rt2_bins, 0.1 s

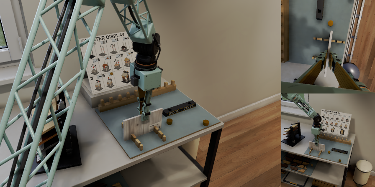R 480 -589 120, 0 0 -100, -100 0 0, 8. Base. Camera -311 -94 809, 73 -44 -53, -50 -86 2

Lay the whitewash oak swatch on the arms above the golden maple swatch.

0 128 128 139 128 128 128 255 128 128 128
